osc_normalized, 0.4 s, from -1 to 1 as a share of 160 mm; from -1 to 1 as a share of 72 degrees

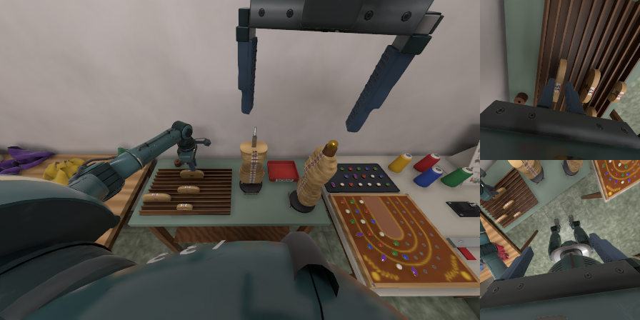R 288 15 1340, 0 0 -100, 0 -100 0, 110. L 515 394 864, 1 0 -100, -95 -32 -1, 21. Base. Head 18 46. Camera 106 25 1433, 66 22 -72, 32 -95 0

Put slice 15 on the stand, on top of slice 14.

[0.000, 0.000, 0.000, 0.000, 0.000, 0.000, -1.00, 0.003, 0.007, -0.041, -0.004, 0.002, 0.000, 0.62, 0.000, 0.000, 0.000, 0.000, 0.000]
